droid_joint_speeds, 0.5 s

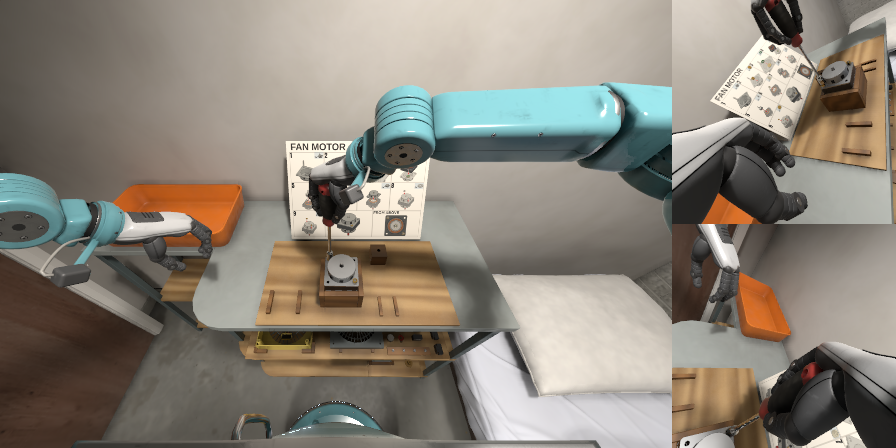R joints 109 27 -96 111 75 -56 48, 460 14 266, -2 4 -100, 71 70 1, 18, tips 15 29 124, 23 62 125, 6 61 124. L joints 119 86 -118 130 85 -48 5, 398 286 202, -1 -1 -100, -76 64 0, 31, tips 15 -24 124, 24 -70 125, 6 -70 125. Torso joints 320. Base. Head 0 47. Camera 143 0 575, 68 0 -73, 0 -100 0

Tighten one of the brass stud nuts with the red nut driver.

[-0.30, -0.18, 0.32, -0.80, 1.30, -0.34, -2.66, 0.97, 0.000, 0.000, 0.000, 0.000, 0.000, 0.000, 0.000, 0.000, 0.000, 0.00, 0.00, 0.00, 0.00, 0.00, 0.00, 0.00, 0.68, 0.000, 0.000, 0.000, 0.000, 0.000, 0.000, 0.000, 0.000, 0.000, 0.000, 0.000, 0.000, 0.000, 0.00, 0.00]
